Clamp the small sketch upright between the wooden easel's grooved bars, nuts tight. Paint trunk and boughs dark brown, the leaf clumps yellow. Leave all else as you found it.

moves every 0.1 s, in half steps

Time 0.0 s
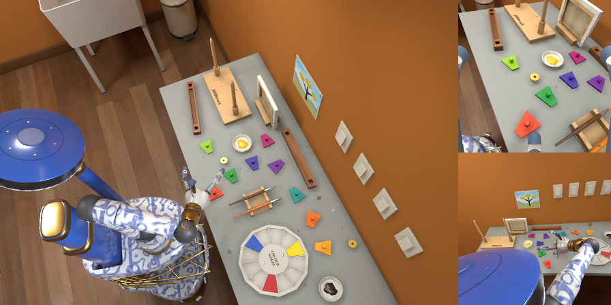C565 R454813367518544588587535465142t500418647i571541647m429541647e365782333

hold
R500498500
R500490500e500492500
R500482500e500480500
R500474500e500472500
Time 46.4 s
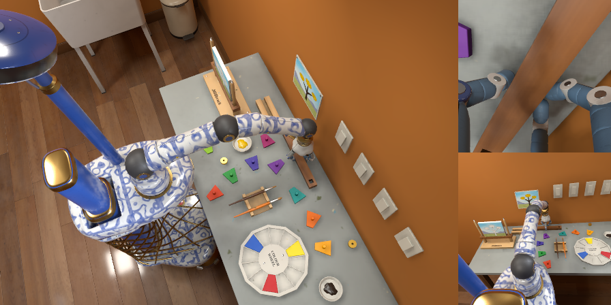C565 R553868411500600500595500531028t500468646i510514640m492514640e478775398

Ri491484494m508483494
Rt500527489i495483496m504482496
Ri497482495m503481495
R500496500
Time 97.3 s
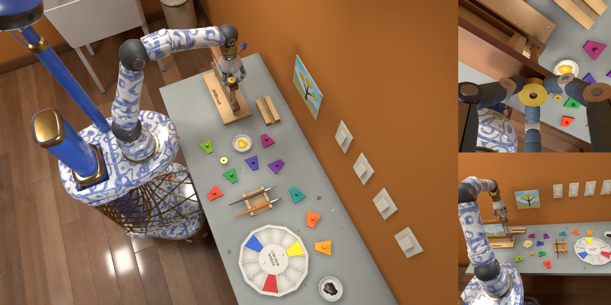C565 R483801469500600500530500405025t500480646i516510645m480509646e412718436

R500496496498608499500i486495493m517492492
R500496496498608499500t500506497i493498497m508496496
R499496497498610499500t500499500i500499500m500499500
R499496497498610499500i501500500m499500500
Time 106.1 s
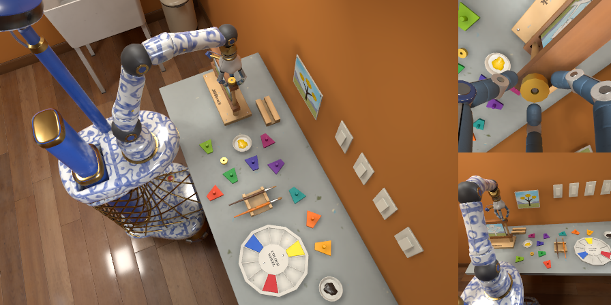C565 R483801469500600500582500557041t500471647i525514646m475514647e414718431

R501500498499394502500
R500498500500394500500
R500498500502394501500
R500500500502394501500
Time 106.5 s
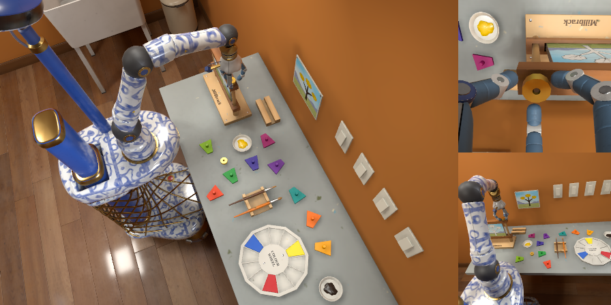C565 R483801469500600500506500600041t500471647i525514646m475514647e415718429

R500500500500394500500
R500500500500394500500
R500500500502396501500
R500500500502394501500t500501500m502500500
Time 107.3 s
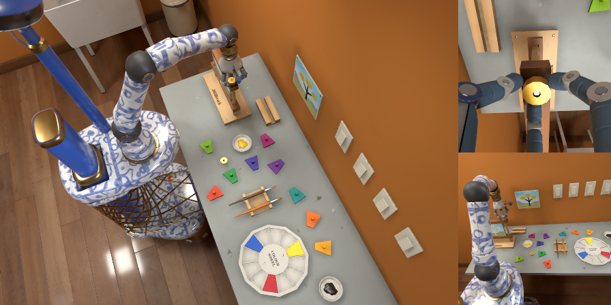C565 R483801469500600500402500518031t500478647i521512646m479511647e418719425

R498500499t500502499i498498499m504498498
Rt500506497i492495496m510495495
Rt500501500i499500500m503500499
Rt500499501i501501501m502501500
Rt500507497i489494495m514494494
Rt500517491i478487487m525487486
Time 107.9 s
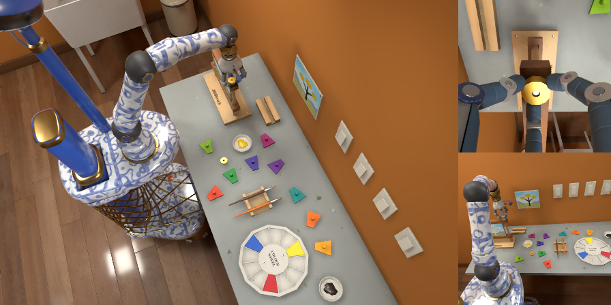C565 R483801469500600500401500517026t500481646i519511646m480510647e418719425

hold
R501498498500522500500t500516492i477487487m526488485
R501498498500558500500t500518490i475485484m528487482
R501498498500582500500t500520489i472484482m530484480
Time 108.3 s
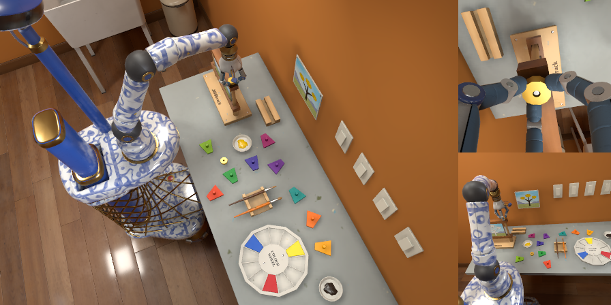C565 R483801469500600500410500544024t500482645i519510645m482510646e418719425

R501498498498590499500
R500498500498590499500i471485481m528484481
R500498500500588500500
R501496498500588500500
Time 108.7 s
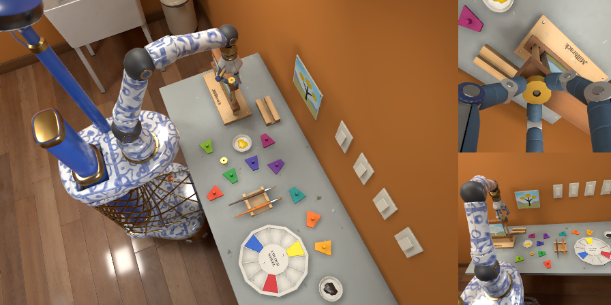C565 R483801469499600500457500590024t500482645i520509645m483510646e417718427

R500496500498588499500
R500498500499588497500i470487481m527483481
R502498501501588498500
R502496501500582500500
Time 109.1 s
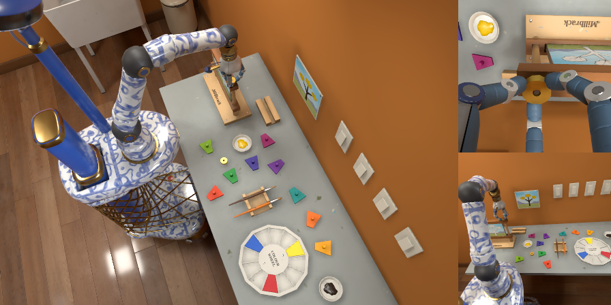C565 R483801469500600500522500598023t500482645i520509645m483509646e415718429

R502496501500572500500
R502496501499564497500
R504496502499562497500
R504496502500562500500
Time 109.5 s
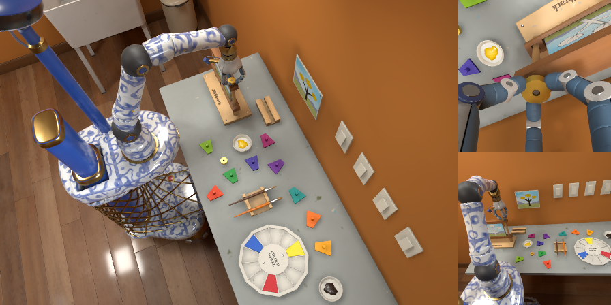C565 R482801469500600499566501575024t500482645i519509645m483509646e415718431

R504496500500562500500
R504496500501562498500
R504496502499564497500i469488481m526485482
R504496500499564497500
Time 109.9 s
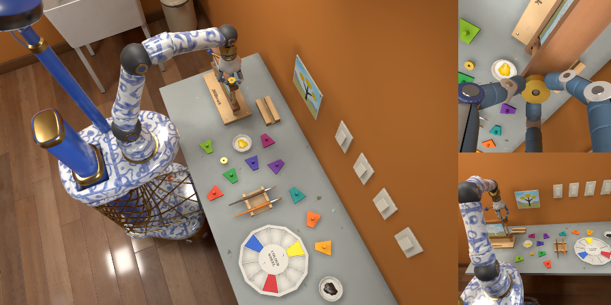C565 R482801469499600499593501537024t500481645i519509645m483508646e414718432

R504496500501562498500
R504496500500562500500
R504496500498562499500
R504496500499562497500
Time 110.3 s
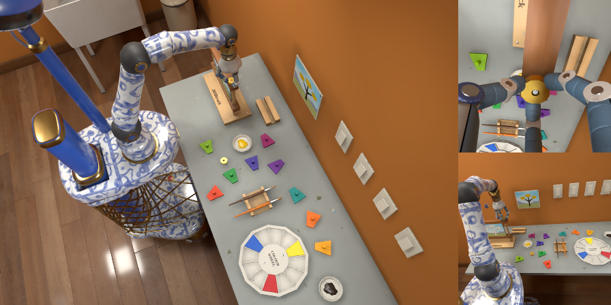C565 R482801469499600499600501490024t500481645i519509645m482508646e413718433

R504496500499562497500
R505496498501564498500t501522488i469490481m526484482
R507496499501564498500
R506496501498564499500
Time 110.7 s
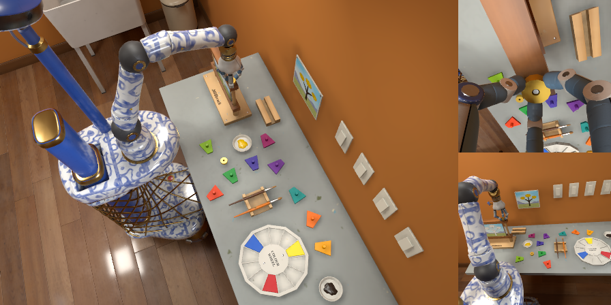C565 R482801469499600500584500446024t500481645i520507645m484510646e412718434

R507496499498564499500t501522488i467492481m524482482
R507496499499552497500
R503500499500494500500t501522488i465496481m521479483
Rt501522488i467498482m522476482
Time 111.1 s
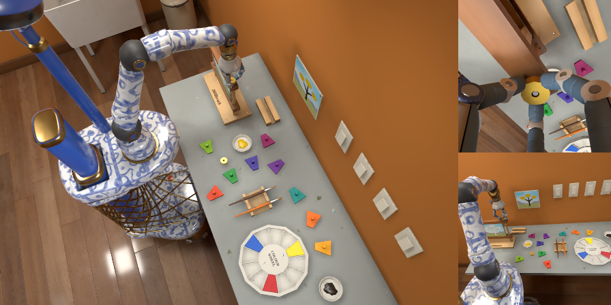C565 R482801470499600499572500431023t500481645i519505645m483512646e412718435

hold
R498500495t501522488i469497483m525477480
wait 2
Rt501522488i469498482m524476480
R498500495500502500500
R498500495500520500500
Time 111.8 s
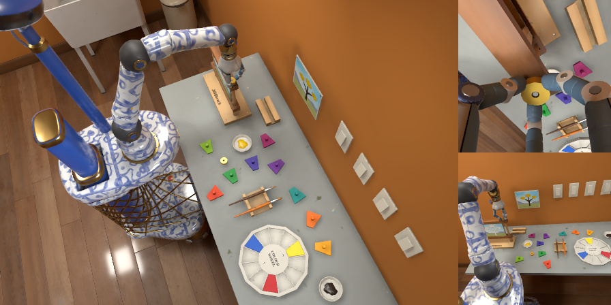C565 R482801470499600499575500433023t500481645i518507645m481510646e412718435

R499500493500544500500
R498500495498558499500t501521489i468499483m524475480
R498500495498560499500t501521489m523474480
R498500495500548500500t501521488i466503482m521471479
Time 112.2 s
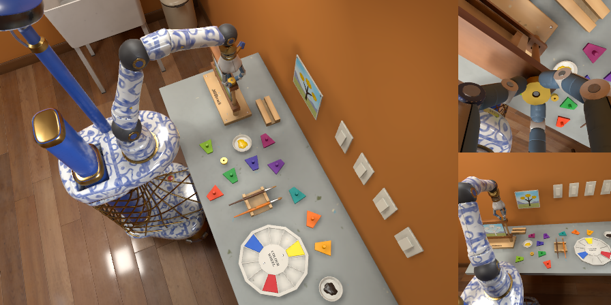C565 R482801470499600499542500409023t500482645i519502644m485515646e412718436

R499498497500500500500t501520488i465506482m520468479
Rt501520488i464508482m518466479
R499498497t502520489i465508483
Rt502520489m519466479
Rt502520489
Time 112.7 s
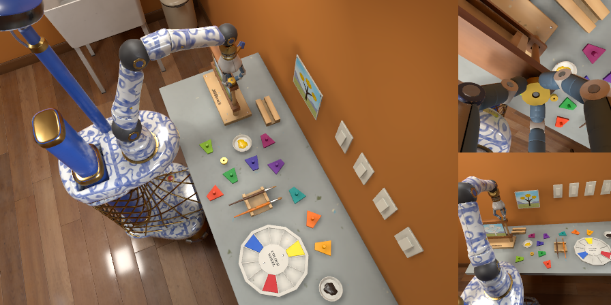C565 R482801470499600499546500411022t500483645i518503644m483514646e412718436

R498498499500500500500t502520489
Rt502520489
Rt502520489m520466478
Rt502520489
Rt502520489
R498500499500500500500t502520489
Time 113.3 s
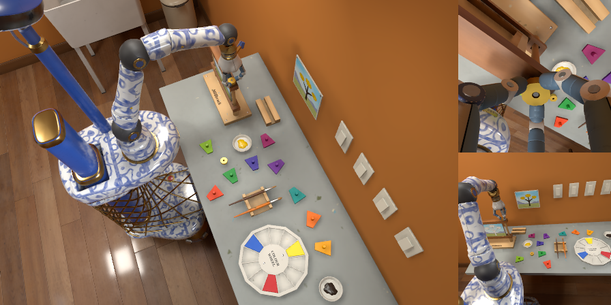C565 R482801470499600499547499412023t500483645i518504644m482513646e412718437

Rt502520489
Rt502520489
Rt502520489
Rt501513494i476500489m519479486
Rt500503499i494501499m504494498
Rt500499500i500501500m499500500
Rt500499500i501502500m498500500
R500500500t500498500i501502500m498500500
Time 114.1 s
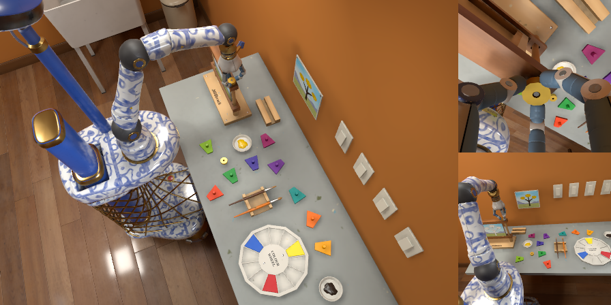C565 R482801470499600499548499412027t500481645i521504645m481515647e412718437

Rt500498500i501502500m498500500
Rt500493500i503506500m495501500
Rt500493501i505508501m495500500
Rt500494501i503508501
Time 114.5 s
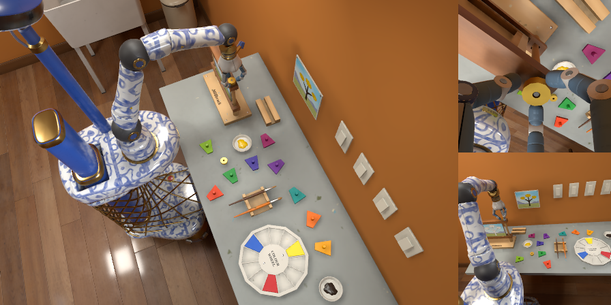C565 R482801470499600499547499412037t500474646i524510645m476515647e412718437

Rt500497501m498499500
Rt500498501
Ri500501501
Rt500499500
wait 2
R499486497500504500500t500498500i501501500m499500500
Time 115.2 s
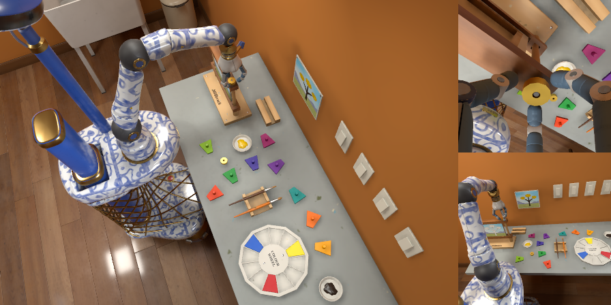C565 R482801470499600499547499412041t500472646i525514647m475515647e412718437

R501472494t500497500i502502500m498501500
R500456489503498499500t500496500i504502500m497502500
R497452483504492495500i503502500
R486466467506478487500
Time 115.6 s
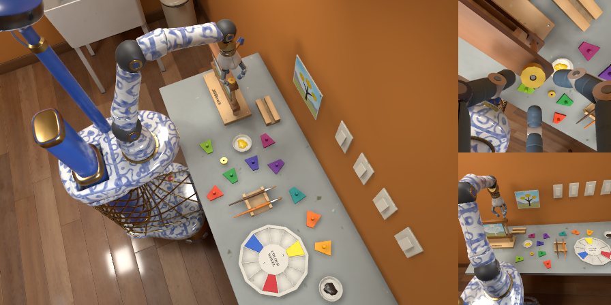C565 R482793468501600501548500412048t500468647i528516647m473516647e409716434

R475490449507464479500
R469520431508462473500
R470546421507470470500
R476566421503486473500
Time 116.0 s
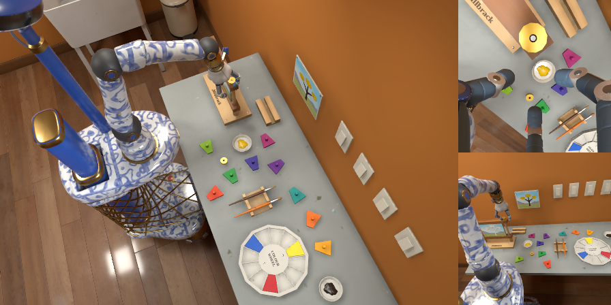C565 R477797454519598509568493427049t500467647i528516647m472516647e393711421

R481578426501502478500
R484586429499510488500
R485590432498514495500
R486590433496514500500
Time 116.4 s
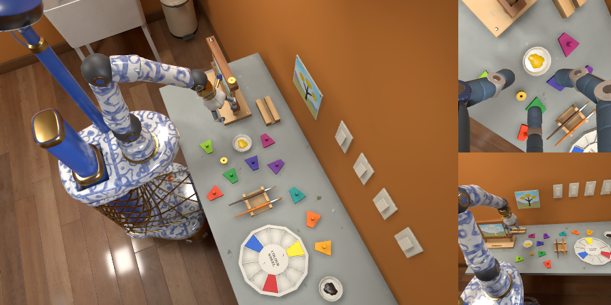C565 R474815438530595508563486424049t500467647i528516647m472516647e389710417

R484590434495512506500
R483588435494508513500
R483590435494506519500
R483590435494504524500
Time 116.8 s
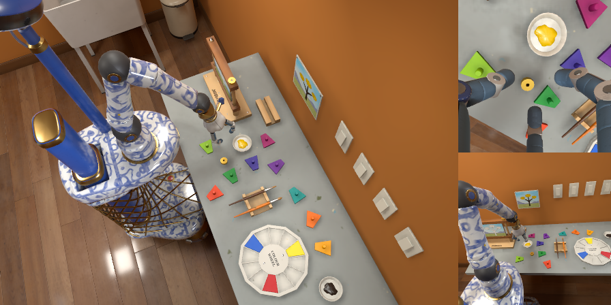C565 R470833426524597503559488421049t500467647i528516647m472516647e403713421

R484586438497502527500
R485570450499500526500
R489552462499498522500
R494530480499498513500
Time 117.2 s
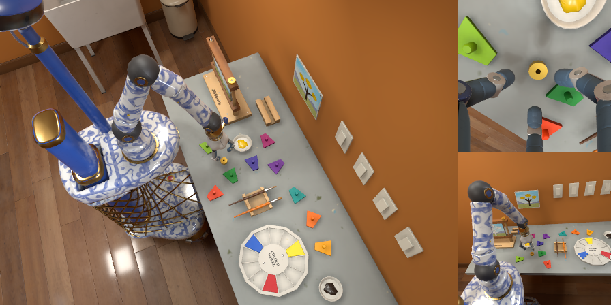C565 R466850413505600501560498420049t500467647i528516647m472516647e421720421

R498514490499498506500
hold
hold
hold
hold
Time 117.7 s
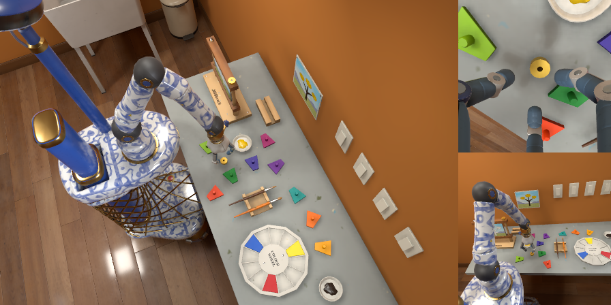C565 R466853411500600501561500421049t500467647i528516647m472516647e424721421

R505528498
R509556495
R509562495
R505552498
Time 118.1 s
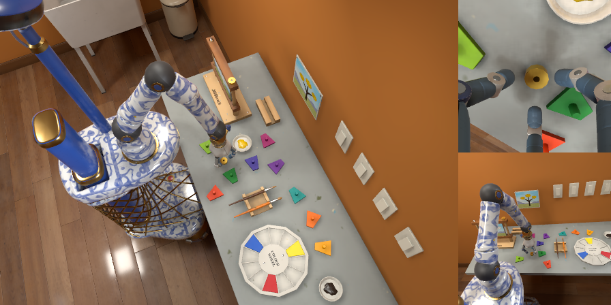C565 R467862410500600500561500421049t500467647i528516647m472516647e432727420

R500538500
R500524500
R500510500
hold
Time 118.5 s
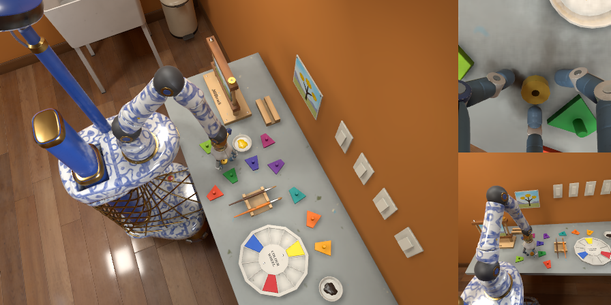C565 R468868411500600500561500421049t500467647i528516647m472516647e437731419

hold
Rt500503500i497498500m503498500
Rt500508500i492495500m508495500
Rt500512500i489494500m511494500
Rt500504500i497499499m502498499
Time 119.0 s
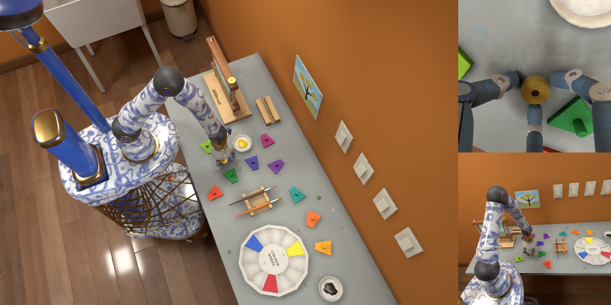C565 R467868411500600501561500421036t500474647i522513647m478513647e437731418

Rt500507498i490494496m510494496
Rt500515494i481489490m519489490
Rt500524488i471483482m529484482
Rt500523488i472484482m528484482
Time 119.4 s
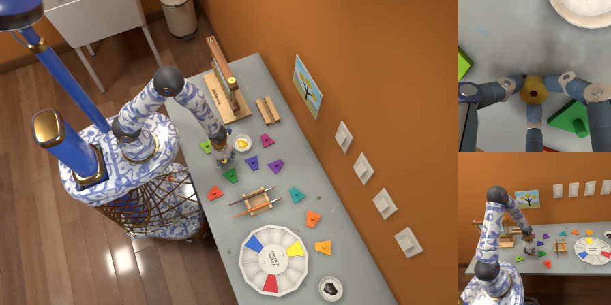C565 R468868411500600501561500421024t500479646i517510645m482510645e437731418

hold
Rt500521489i473486483
hold
Ri474486483
